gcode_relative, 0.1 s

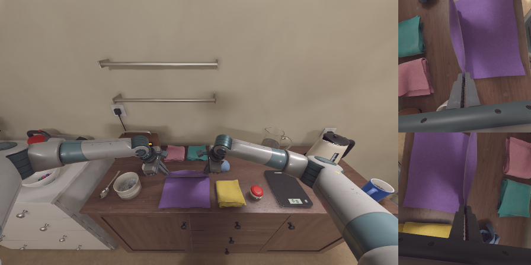R 622 -38 201, 24 23 -94, 97 0 25, 4. L 617 185 198, 23 -23 -95, -97 0 -24, 4. Base. Head 0 35. Camera 145 1 802, 82 0 -58, 0 -100 0

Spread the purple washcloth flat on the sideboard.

T1 G91 G1 X-8.8 Y0.2 Z-0.1 A0.6 B-1.3 C0.0 S5.0
T2 G91 G1 X-8.0 Y0.5 Z0.0 A-0.3 B-1.4 C-0.4 S5.1
